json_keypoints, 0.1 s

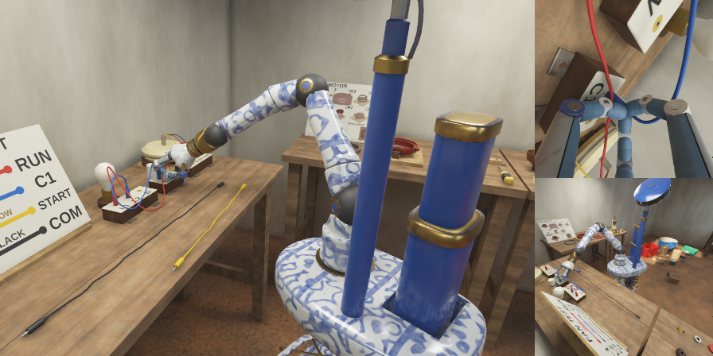R 690 191 70, 68 47 -56, 46 32 83, 1, tips 0 -5 129, 8 6 134, -8 6 134. Base. Camera -370 763 542, 64 -66 -39, -71 -70 3
{"arm": {"points": [608.4, 135.4, 138.0, 685.5, 187.9, 61.7, 695.1, 194.5, 78.8], "thumb": [0.0, -4.8, 129.0], "index": [8.2, 5.8, 133.6], "middle": [-8.2, 6.1, 133.6]}, "base": [0.0, 0.0, 0.000]}

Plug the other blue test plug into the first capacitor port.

{"arm": {"points": [611.0, 136.0, 136.6, 687.4, 188.5, 59.7, 696.9, 195.0, 76.1], "thumb": [0.0, -2.1, 126.5], "index": [-7.6, -4.7, 121.0], "middle": [7.6, -4.3, 121.0]}, "base": [0.1, 0.0, 0.000]}
